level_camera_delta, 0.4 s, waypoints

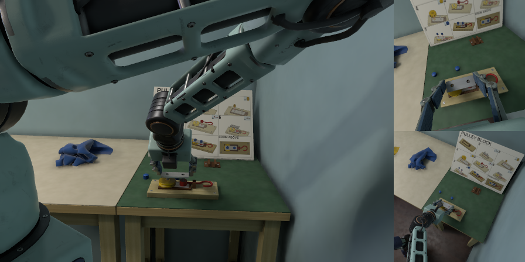R -51 293 680, 1 71 70, 100 -1 -1, 79. Base. Camera 364, 1 25 97, 100 -4 0

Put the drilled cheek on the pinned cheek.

R501511500499500500492 B501500500
